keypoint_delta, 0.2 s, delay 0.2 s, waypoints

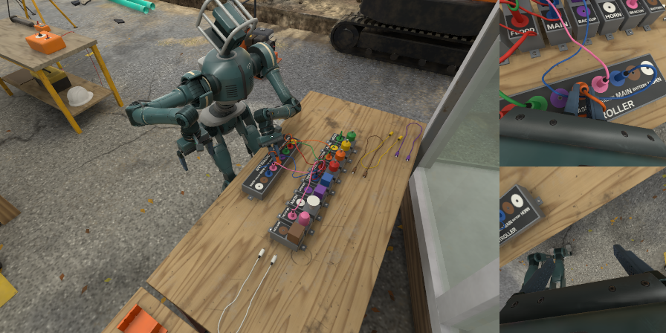R -234 753 730, 0 100 0, -76 0 -65, 110. L 86 915 881, 30 78 -55, -89 2 -45, 14. Base. Camera 988, -3 74 67, 100 4 0

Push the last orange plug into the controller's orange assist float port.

R500500500 L501514500512500507488500494 B500499500
